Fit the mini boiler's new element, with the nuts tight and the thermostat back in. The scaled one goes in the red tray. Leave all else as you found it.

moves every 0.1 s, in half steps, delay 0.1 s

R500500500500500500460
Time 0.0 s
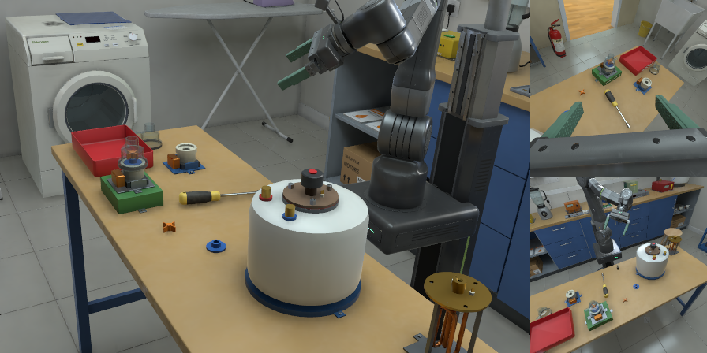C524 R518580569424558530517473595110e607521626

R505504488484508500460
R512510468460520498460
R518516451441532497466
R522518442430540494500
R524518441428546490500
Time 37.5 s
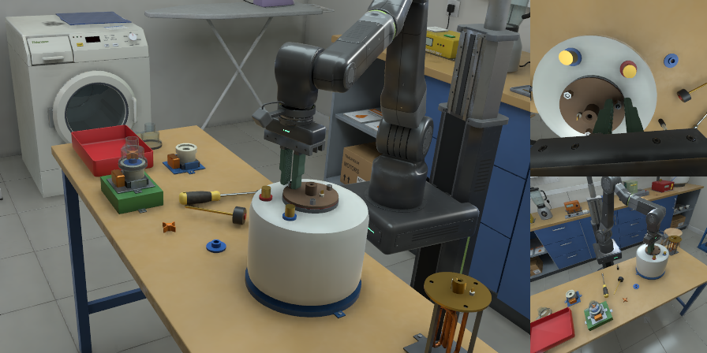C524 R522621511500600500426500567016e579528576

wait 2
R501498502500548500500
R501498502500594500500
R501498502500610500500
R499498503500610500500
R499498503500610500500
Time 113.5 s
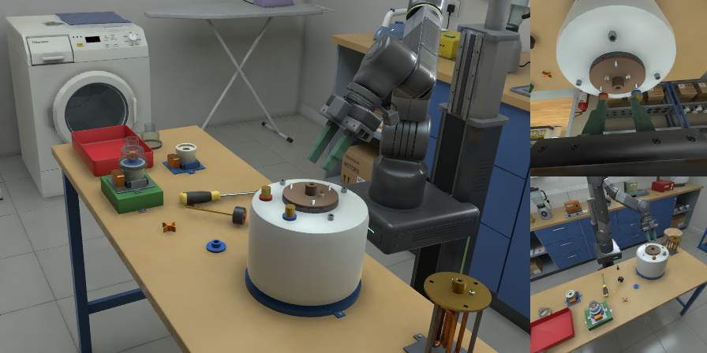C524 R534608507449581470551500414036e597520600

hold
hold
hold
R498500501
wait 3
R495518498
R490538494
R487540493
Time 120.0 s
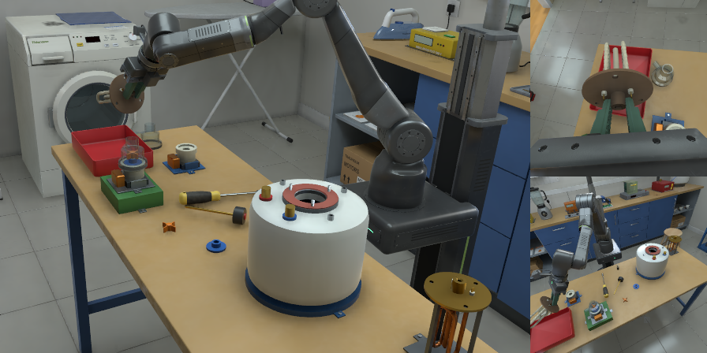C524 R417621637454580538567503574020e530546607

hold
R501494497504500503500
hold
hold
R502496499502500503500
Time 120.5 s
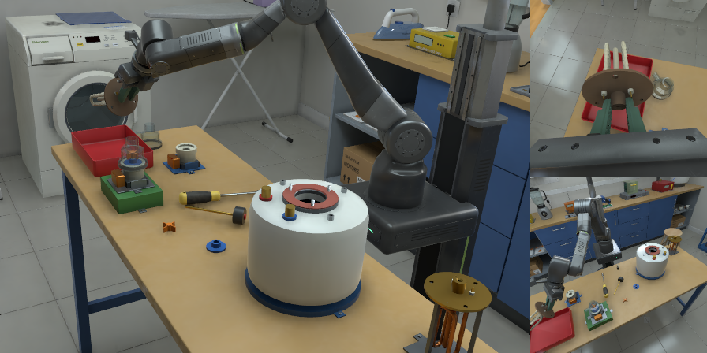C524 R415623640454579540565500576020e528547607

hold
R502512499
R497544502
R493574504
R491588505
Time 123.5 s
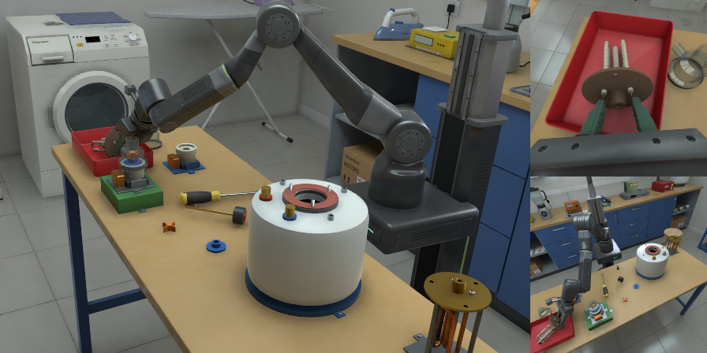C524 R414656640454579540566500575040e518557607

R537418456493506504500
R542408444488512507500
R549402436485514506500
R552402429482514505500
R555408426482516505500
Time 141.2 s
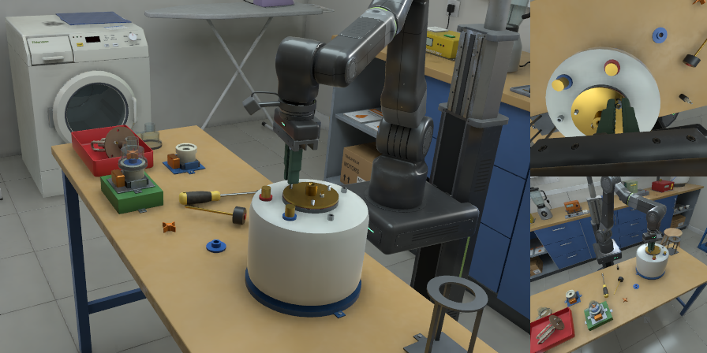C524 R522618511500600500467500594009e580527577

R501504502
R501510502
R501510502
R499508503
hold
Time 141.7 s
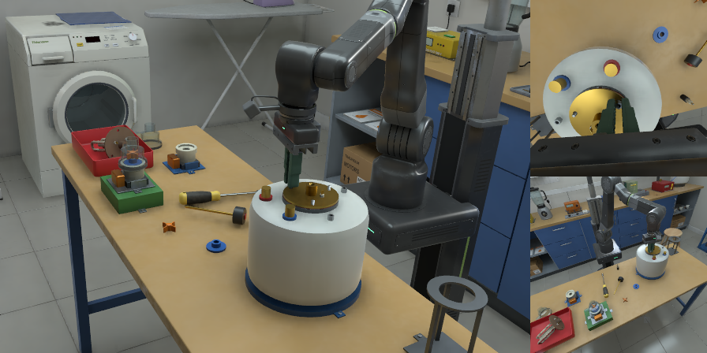C524 R522620511500600500467500594009e579528576

hold
R499502503500544500500
R499502503500588500500
R499502503500606500500
R499502503500608500500
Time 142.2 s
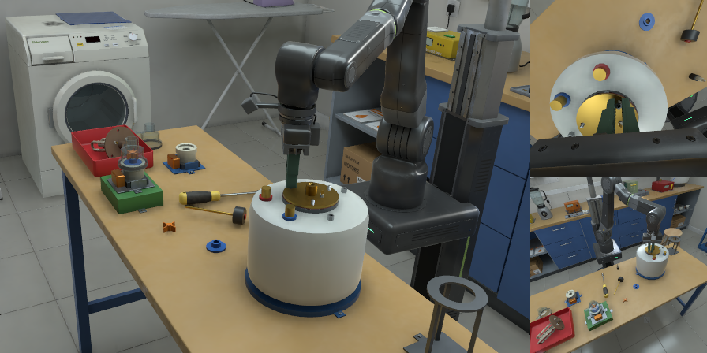C524 R522620511500600500518500598009e579528576

R499502503500608500500
R499502503500610500500
R499502503500610500500
R500502504500608500500
R500502504500608500500
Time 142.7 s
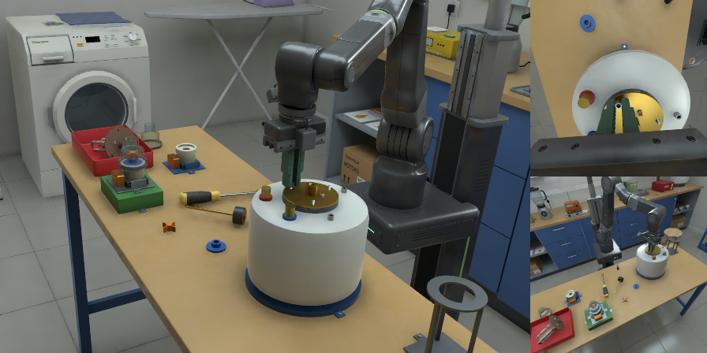C524 R522620511500600500593500537009e579528576

R500502504500608500500
R500502504500608500500
R500500504500610500500
R500500504500610500500
R502500503500608500500
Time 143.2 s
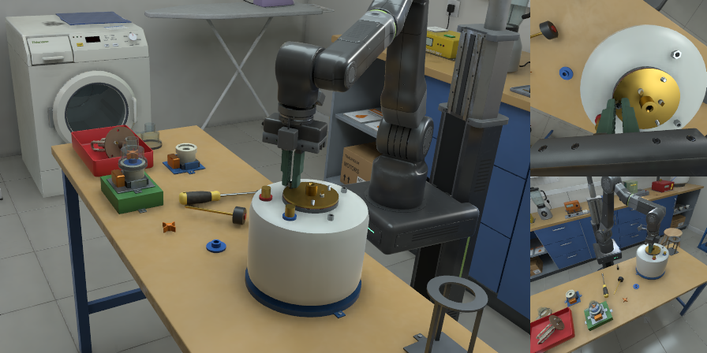C524 R522620511500600500581500441009e579528576

R502500503500608500500
R502500503500608500500
R502500503499608498500
R502500503499608498500
R502500503500608500500
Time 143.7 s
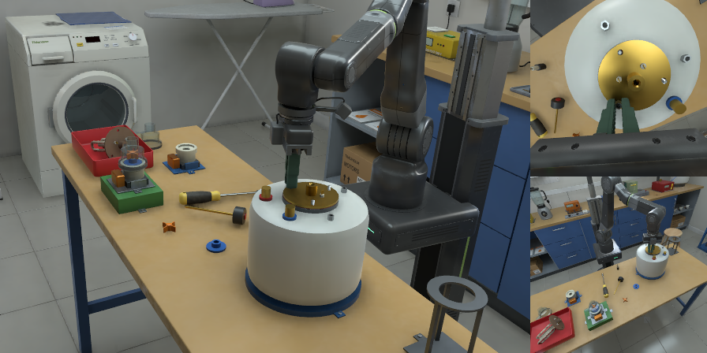C524 R522620511500600500492500400009e579528576

R502500503500606500500
R502500503499606498500
R501500502500608500500
R501500502500608500500
R501500502500600500510
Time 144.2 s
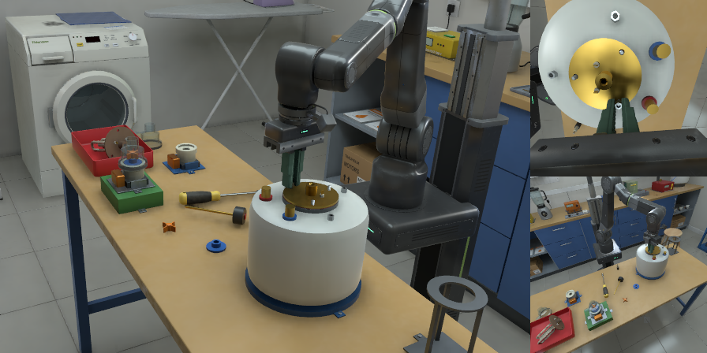C524 R522620511500600500411500454009e579528576

R501500502500562500507
R501500502500522500500
hold
hold
hold
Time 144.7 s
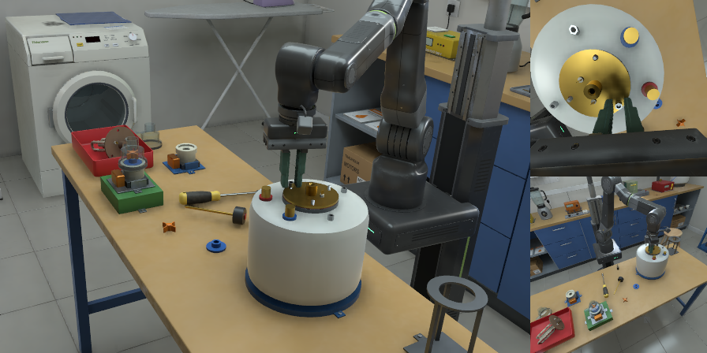C524 R522621511500600500402500480016e579528576

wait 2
R501498502500452500500
R501498502500402500500
R499498503500386500500
R500498504499384498500
R502498503499384498500
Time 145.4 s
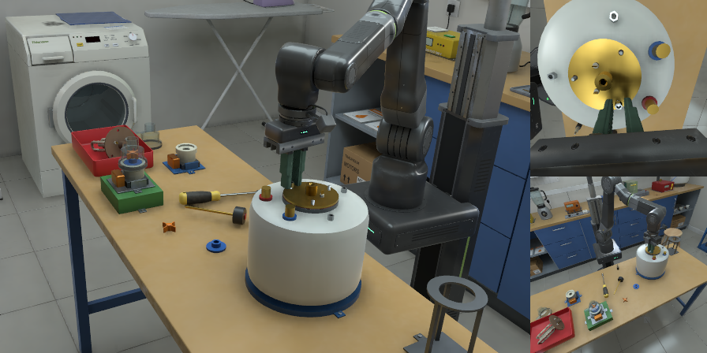C524 R522620511500600500436500423016e579528576

R501500502500384500500
R501500502498384501500
R501498502500384500500
R501498502500384500500
R501500502500384500500
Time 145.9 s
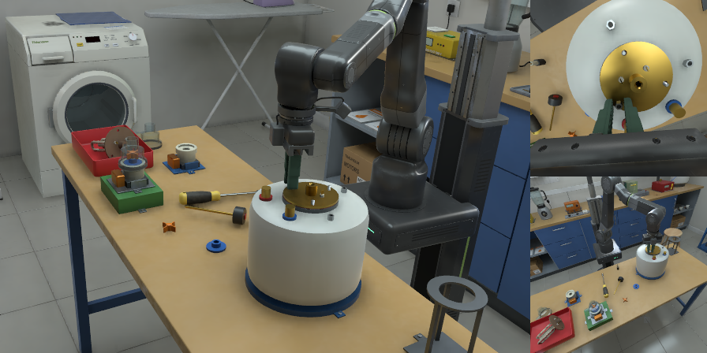C524 R522620511500600500539500408016e579528576

R499498503500384500500
R501498502500384500500
R501498502500386500500
R501498502500386500500
R501498502498384501500
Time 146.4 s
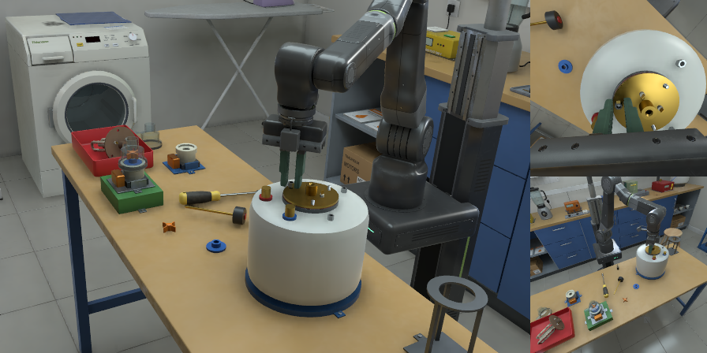C524 R522620511500600500600500492016e579528576

R501500502498384501500
R500498504500384500500
R500498504500384500500
R501498502500384500500
R501498502500384500500
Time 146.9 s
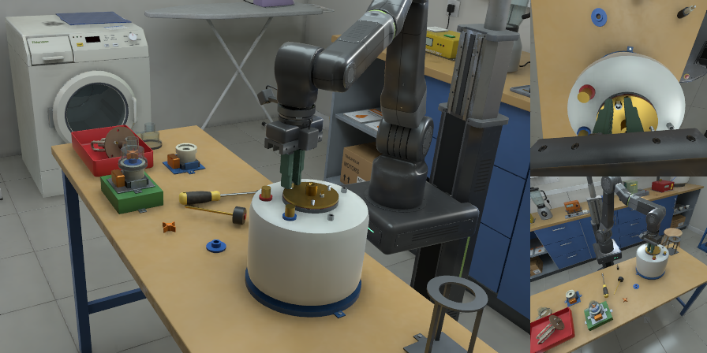C524 R522620511500600500553500585016e579528576

R501500502500384500500
R501500502498384501500
R501498502498384501500
R501498502500392500484
R501498502500434500500
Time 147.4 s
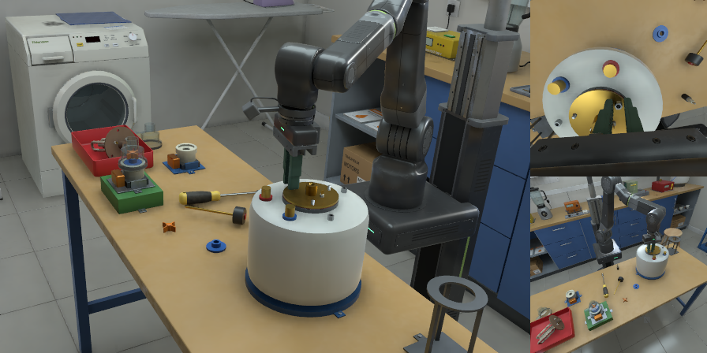C524 R522620511500600500449500586016e579528576

R501498502500476500500
hold
hold
hold
R502498503500550500500
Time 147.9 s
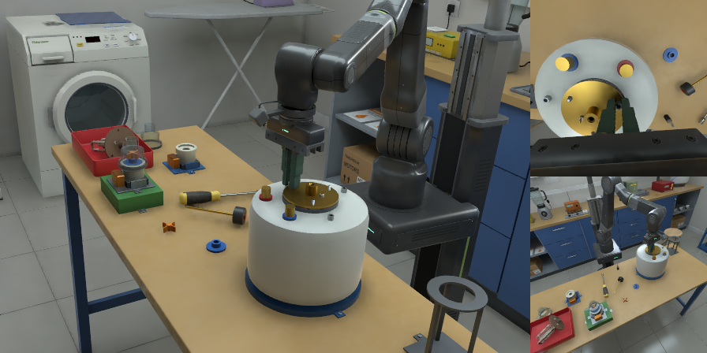C524 R522621511500600500433500574009e579528576

R502498503500598500500
R502498503500614500500
R502498503500616500500
R501498502500616500500
R501498502500616500500
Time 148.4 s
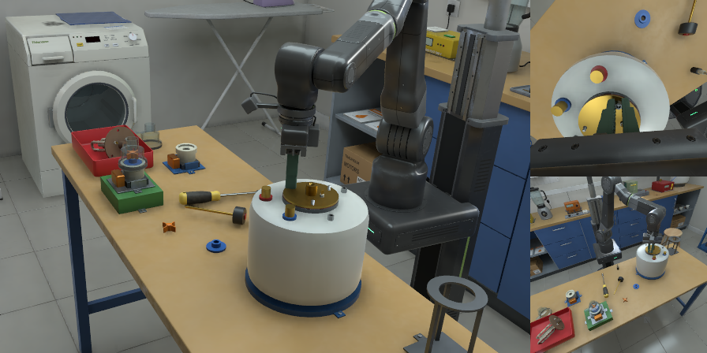C524 R522621511500600500528500596009e579528576

R501498502500616500500
R501498502500616500500
R501498502500614500500
R501498502500614500500
R501498502500616500500
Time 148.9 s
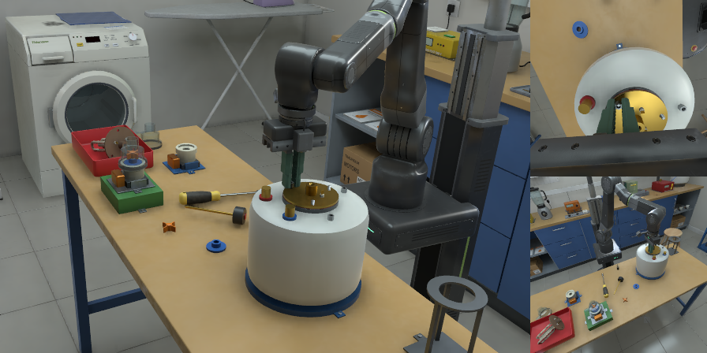C524 R522621511500600500598500520009e579528576

R501498502500616500500
R501498502500616500500
R501498502500616500500
R501498502500616500500
R501498502500616500500
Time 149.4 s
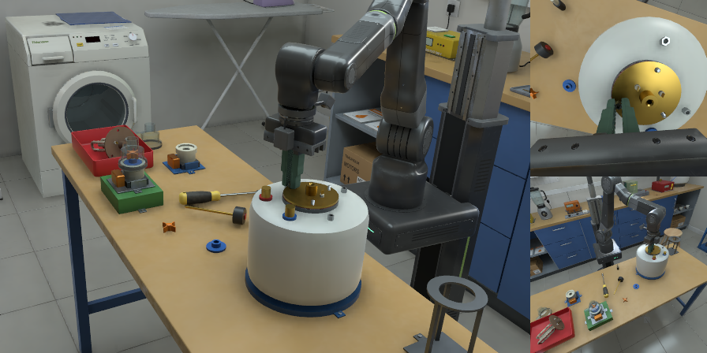C524 R522621511500600500563500422009e579528576

R501496502500616500500
R501496502500616500500
R499496503498616501500
R499496503498616501500
R499496503500616500500
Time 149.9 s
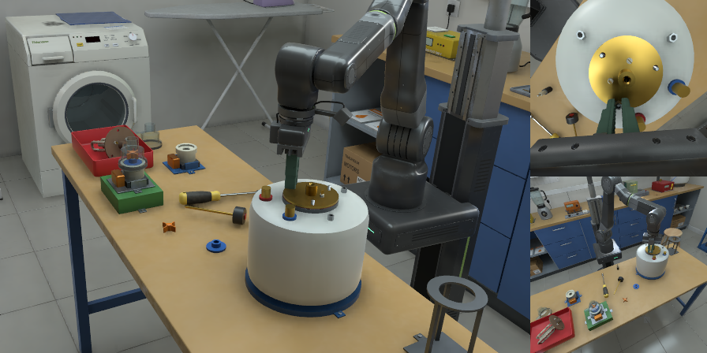C524 R522621511500600500460500408009e579528576

R501496502500616500500
R501496502498616501500
R501496502498608501510
R502496503500566500507
R500496504500524500500
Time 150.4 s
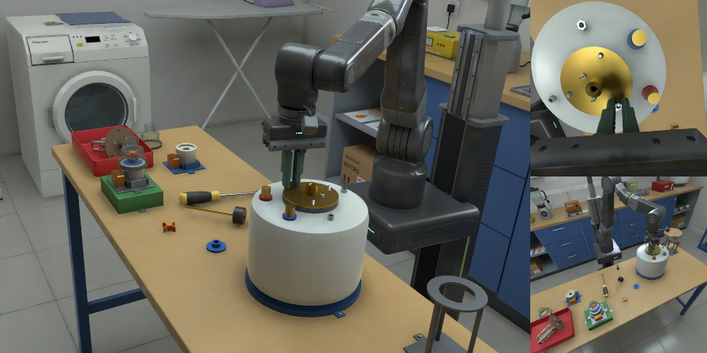C524 R522621511500600500402500478019e579528576

hold
R501500502
hold
hold
hold
hold
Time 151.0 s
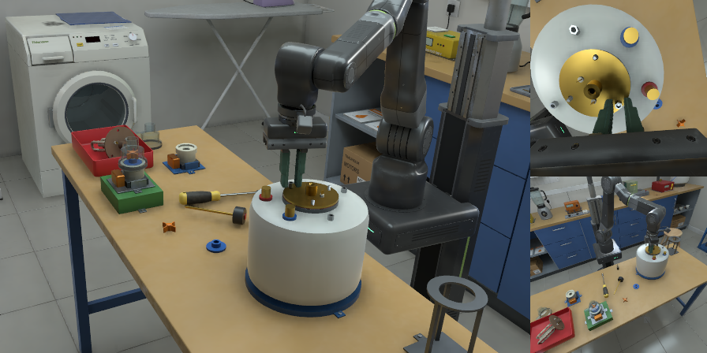C524 R522621511500600500402500480016e579528576

hold
R501498502500452500500
R501498502500402500500
R501498502500384500500
R501498502500384500500
R501500502500384500500
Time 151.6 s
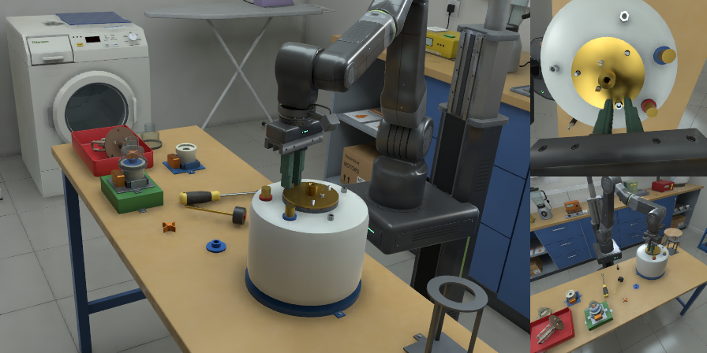C524 R522620511500600500446500416016e579528576

R499500503500384500500
R499498503500384500500
R501498502500386500500
R502498503500386500500
R502498503500384500500
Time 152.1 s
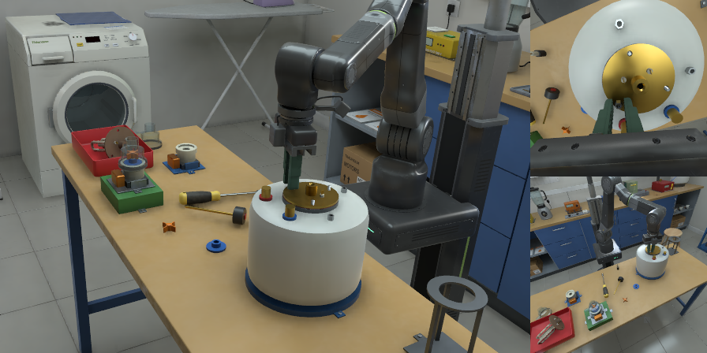C524 R522621511500600500549500413016e579528576

R501498502500384500500
R501500502500384500500
R501500502500384500500
R499498503500384500500
R499498503500384500500
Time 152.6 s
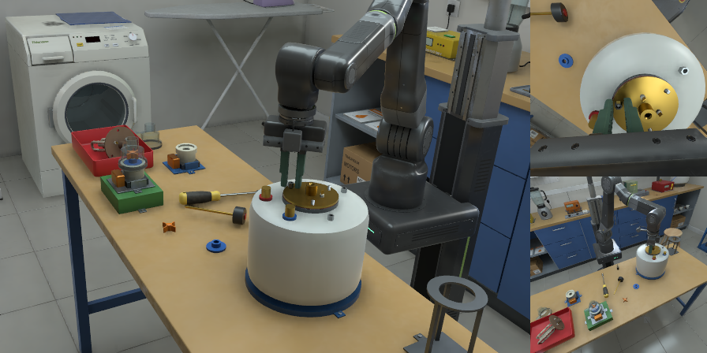C524 R522621511500600500600500503016e579528576

R501498502500384500500
R501498502500384500500
R501498502500384500500
R501500502500384500500
R501500502500384500500
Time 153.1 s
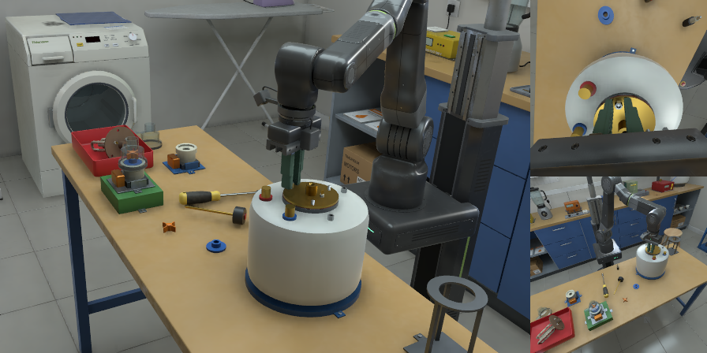C524 R522621511500600500543500590016e579528576

R502498503500386500500
R502498503500386500500
R501498502498384501500
R499500503497392499484
R499498503500432500500
